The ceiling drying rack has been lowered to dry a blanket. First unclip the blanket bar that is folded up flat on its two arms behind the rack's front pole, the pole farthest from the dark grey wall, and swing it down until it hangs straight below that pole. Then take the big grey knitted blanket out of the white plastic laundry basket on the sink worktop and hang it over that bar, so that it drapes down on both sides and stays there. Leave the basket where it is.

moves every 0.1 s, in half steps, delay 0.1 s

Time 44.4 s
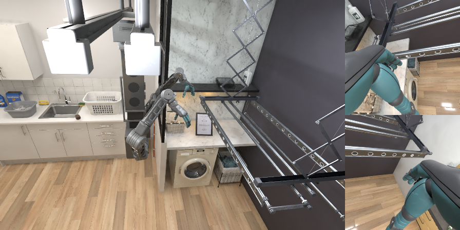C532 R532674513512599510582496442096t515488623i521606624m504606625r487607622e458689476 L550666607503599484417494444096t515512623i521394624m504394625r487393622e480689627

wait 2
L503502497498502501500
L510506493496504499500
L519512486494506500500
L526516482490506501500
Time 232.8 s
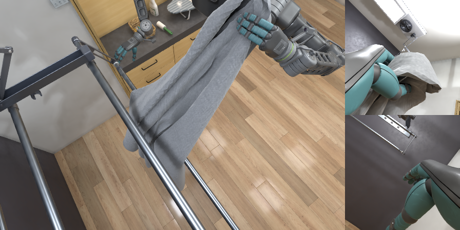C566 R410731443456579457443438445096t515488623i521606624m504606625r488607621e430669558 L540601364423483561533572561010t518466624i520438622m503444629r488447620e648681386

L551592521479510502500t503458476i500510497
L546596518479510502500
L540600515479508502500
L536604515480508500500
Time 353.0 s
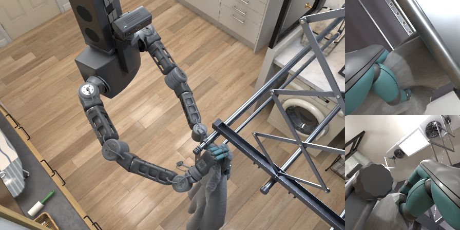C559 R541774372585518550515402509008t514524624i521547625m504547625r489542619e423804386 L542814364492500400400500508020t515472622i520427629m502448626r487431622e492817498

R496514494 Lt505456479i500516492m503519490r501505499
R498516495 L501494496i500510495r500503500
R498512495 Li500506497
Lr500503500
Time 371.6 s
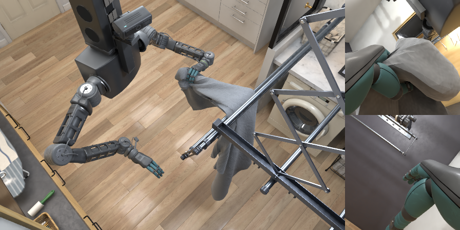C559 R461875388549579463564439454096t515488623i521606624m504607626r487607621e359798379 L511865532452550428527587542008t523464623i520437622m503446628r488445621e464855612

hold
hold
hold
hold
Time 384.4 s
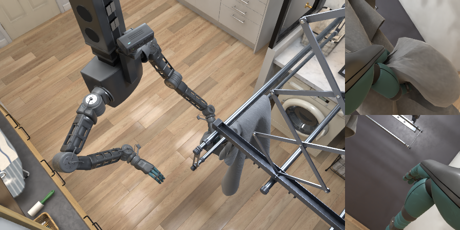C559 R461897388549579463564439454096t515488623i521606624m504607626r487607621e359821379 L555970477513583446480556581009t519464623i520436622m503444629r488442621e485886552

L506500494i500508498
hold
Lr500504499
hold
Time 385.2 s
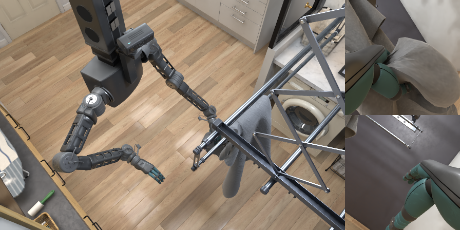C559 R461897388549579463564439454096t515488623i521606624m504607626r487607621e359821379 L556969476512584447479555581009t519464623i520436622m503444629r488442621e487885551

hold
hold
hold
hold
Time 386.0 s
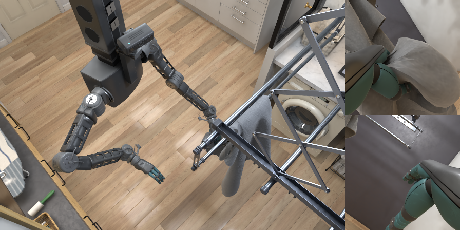C559 R461897388549579463564439454096t515488623i521606624m504607626r487607621e359821379 L556969476512584447479555581009t519464623i520436622m503444629r488442621e487885551

hold
hold
hold
hold
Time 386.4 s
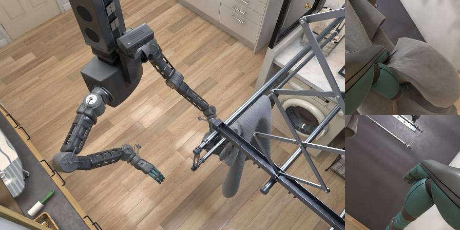C559 R461897388549579463564439454096t515488623i521606624m504607626r487607621e359821379 L556969476512584447479555581009t519464623i520436622m503444629r488442621e487885551

hold
hold
hold
hold
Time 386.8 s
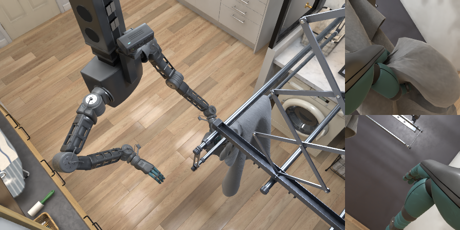C559 R461897388549579463564439454096t515488623i521606624m504607626r487607621e359821379 L556969476512584447479555581009t519464623i520436622m503444629r488442621e487885551

hold
hold
hold
hold
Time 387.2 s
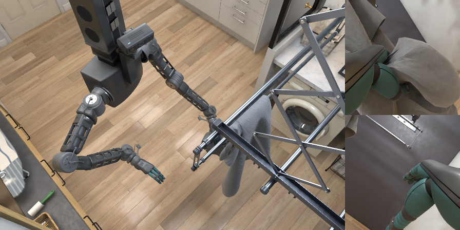C559 R461897388549579463564439454096t515488623i521606624m504607626r487607621e359821379 L556969476512584447479555581009t519464623i520436622m503444629r488442621e487885551

hold
hold
L503496499
L506490496
L509484493500500500500
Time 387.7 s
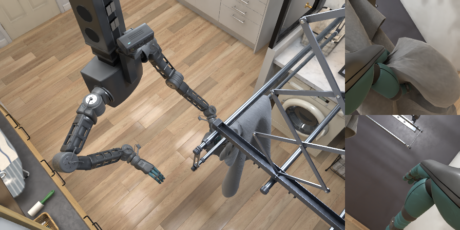C559 R461897388549579463564439454096t515488623i521606624m504607626r487607621e359821379 L556969475512584447479555581009t519464623i520436622m503444629r488442621e487885551

L512480491
L511480493r500504499
L509492493
hold
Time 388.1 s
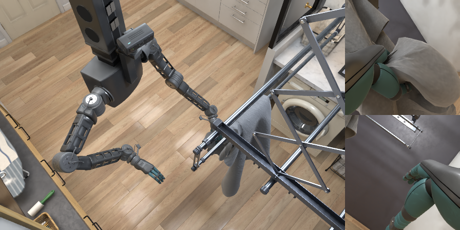C559 R461897388549579463564439454096t515488623i521606624m504607626r487607621e359821379 L558965474513583446480555581009t519464623i520436622m503445629r488443621e487886552

L504500495r500504499
hold
hold
Lr500504498
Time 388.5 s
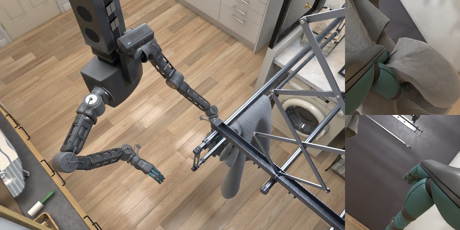C559 R461897388549579463564439454096t515488623i521606624m504607626r487607621e359821379 L559965473513583446480555581009t519464623i520436622m503445629r488444621e488885551

hold
L500502500
L499504502
hold
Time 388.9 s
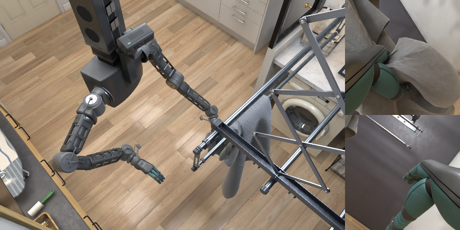C559 R461897388549579463564439454096t515488623i521606624m504607626r487607621e359821379 L559965473513583446480555581009t519464623i520436622m503445629r488444620e488885551

hold
hold
hold
hold
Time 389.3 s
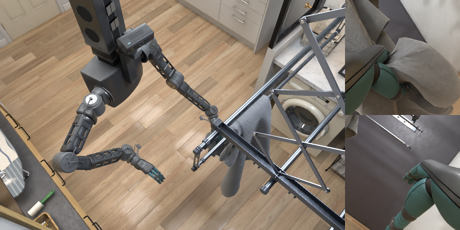C559 R461897388549579463564439454096t515488623i521606624m504607626r487607621e359821379 L559966473513583446480555581009t519464623i520436622m503445629r488444620e488885551

hold
hold
hold
hold
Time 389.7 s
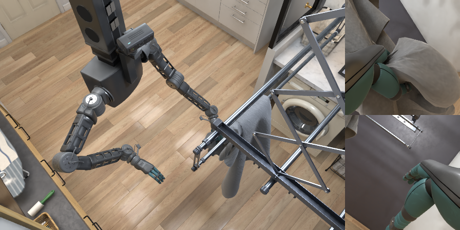C559 R461897388549579463564439454096t515488623i521606624m504607626r487607621e359821379 L559966473513583446480555581009t519464623i520436622m503445629r488444620e488885551

hold
hold
hold
hold
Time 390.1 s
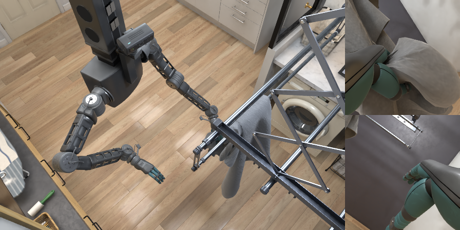C559 R461897388549579463564439454096t515488623i521606624m504607626r487607621e359821379 L559966473513583446480555581009t519464623i520436622m503445629r488444620e488885551

hold
hold
hold
hold
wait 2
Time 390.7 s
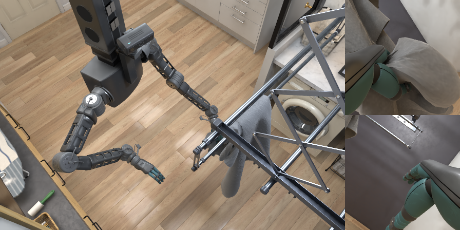C559 R461897388549579463564439454096t515488623i521606624m504607626r487607621e359821379 L559966473513583446480555581009t519464623i520436622m503445629r488444620e488885551

hold
hold
hold
hold
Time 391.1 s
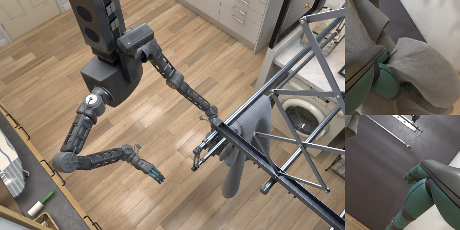C559 R461897388549579463564439454096t515488623i521606624m504607626r487607621e359821379 L559966473513583446480555581009t519464623i520436622m503445629r488444620e488885551

hold
hold
hold
hold
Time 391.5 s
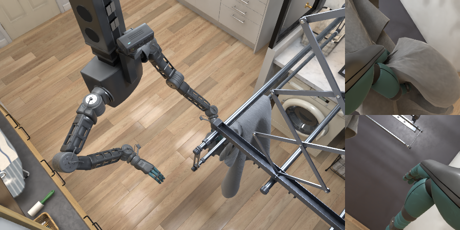C559 R461897388549579463564439454096t515488623i521606624m504607626r487607621e359821379 L559966473513583446480555581009t519464623i520436622m503445629r488444620e488885551

hold
hold
hold
L500500500500500500500t501467484i500505500m502517491r500499500
Lt497495500i501488505m500491499r500483504
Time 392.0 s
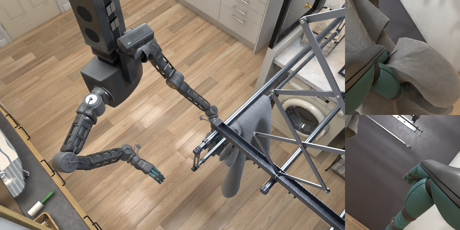C559 R461897388549579463564439454096t515488623i521606624m504607626r487607621e359821379 L559966473513583446480555581009t519464623i520436622m503445629r488444621e488885551

Lt496529504i501472505m500467500r500460503
L503500499t496542501i501468501m501457497r500458500
Lt498547496i501473496m502463495r500467495
Lt499535491m501481496r500480494
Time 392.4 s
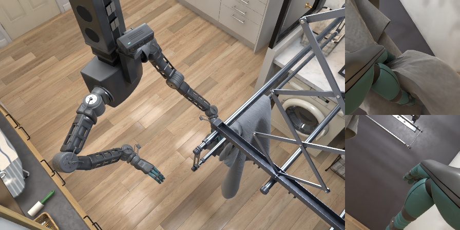C559 R461897388549579463564439454096t515488623i521606624m504607626r487607621e359821379 L559966473513583446480556581062t516488627i521408628m503414629r488407624e488885550

Li500495499m500495499
Lt500501500r500499500
Lt500491504i500502501m500501500r499503501
Lt500490504r499504502
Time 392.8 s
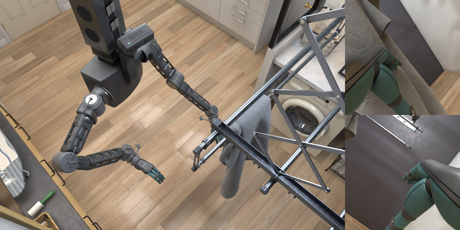C559 R461897388549579463564439454096t515488623i521606624m504607626r487607621e359821379 L559966473513583446480555581096t515518621i521396625m504396626r488391620e488885550

L499498504t500505497i500486492m500486493r500490495
L496494511t500512493i500484491m500485492r500489494
L491488520i500488493r500490494
L486484527t500506496
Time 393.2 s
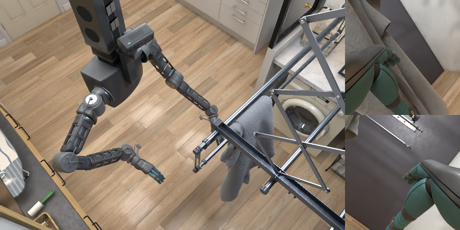C559 R461897388549579463564439454096t515488623i521606624m504607626r487607621e359821379 L559965475513583446480555581096t515521618i521384618m504383619r487383616e487886552

L484480533
L486478533
L485478535
L484476533
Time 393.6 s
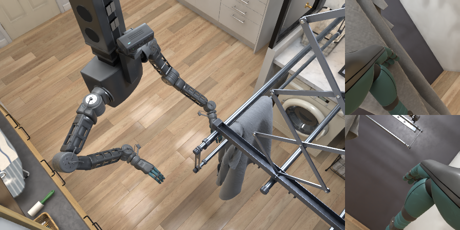C559 R461897388549579463564439454096t515488623i521606624m504607626r487607621e359821379 L556961480513583446479555581096t515525616i521382617m504381617r487380614e480890562

L484476533
L484478533
L487480530
L489484524
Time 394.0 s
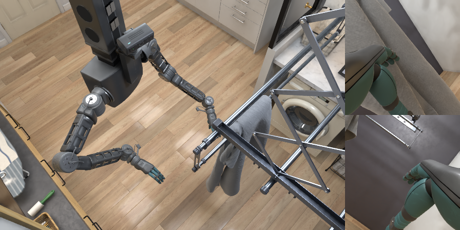C559 R461897388549579463564439454096t515488623i521606624m504607626r487607621e359821379 L552956488513583446480555581096t515525616i521382617m504381617r487380614e474892572

L495490515e487502512
L497496508
hold
hold
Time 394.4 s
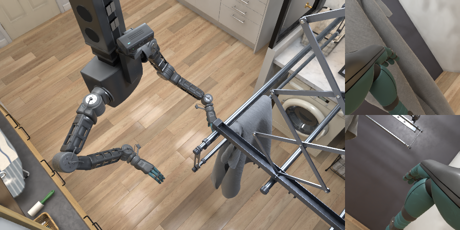C559 R461897388549579463564439454096t515488623i521606624m504607626r487607621e359821379 L551954490513583446480555581096t515525616i521382617m504381617r487380614e471892575

hold
hold
hold
hold
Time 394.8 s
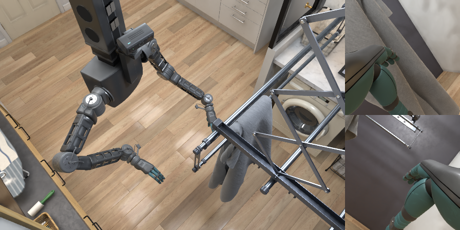C559 R461897388549579463564439454096t515488623i521606624m504607626r487607621e359821379 L551954491513583446480555581096t515525616i521382617m504381617r487380614e471892575

hold
hold
hold
hold
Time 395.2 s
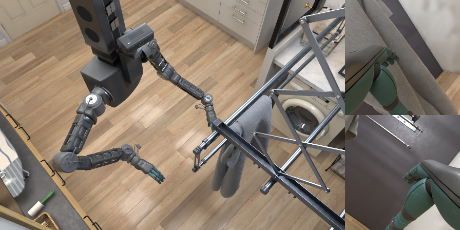C559 R461897388549579463564439454096t515488623i521606624m504607626r487607621e359821379 L551954491513583446480555581096t515525616i521382617m504381617r487380614e471892575

hold
hold
hold
hold
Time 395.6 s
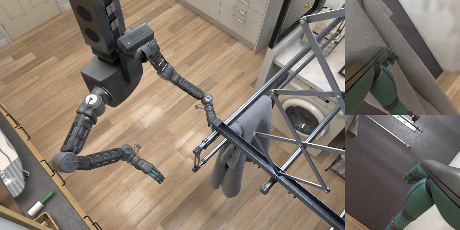C559 R461897388549579463564439454096t515488623i521606624m504607626r487607621e359821379 L551954490513583446480555581096t515525616i521382617m504381617r487380614e471892575

hold
hold
hold
hold
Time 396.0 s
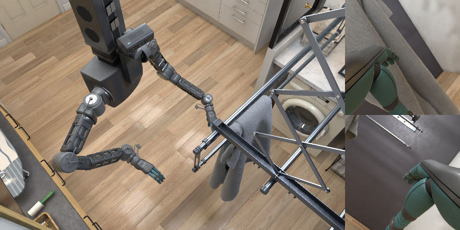C559 R461897388549579463564439454096t515488623i521606624m504607626r487607621e359821379 L551954490513583446480555581096t515525616i521382617m504381617r487380614e471892575

hold
hold
hold
hold
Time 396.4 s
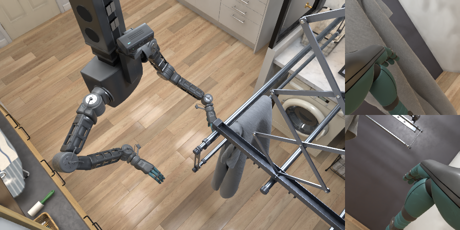C559 R461897388549579463564439454096t515488623i521606624m504607626r487607621e359821379 L551954490513583446480555581096t515525616i521382617m504381617r487380614e471892575

hold
hold
hold
hold
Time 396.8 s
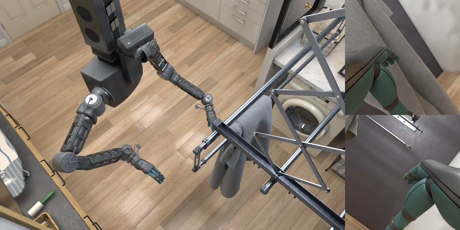C559 R461897388549579463564439454096t515488623i521606624m504607626r487607621e359821379 L551954490513583446480555581096t515525616i521382617m504381617r487380614e471892575

hold
hold
hold
L492486510500496500500
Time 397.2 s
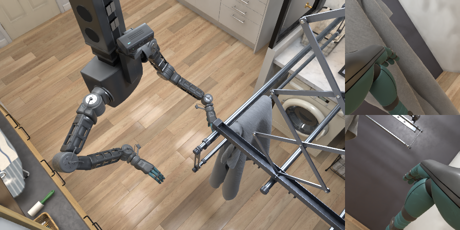C559 R461897388549579463564439454096t515488623i521606624m504607626r487607621e359821379 L551954490513583446480555581096t515525616i521382617m504381617r487380614e471892575

L484470520500492500500
L475454536498488499500
L468440542496486499500
L464432549496484499500
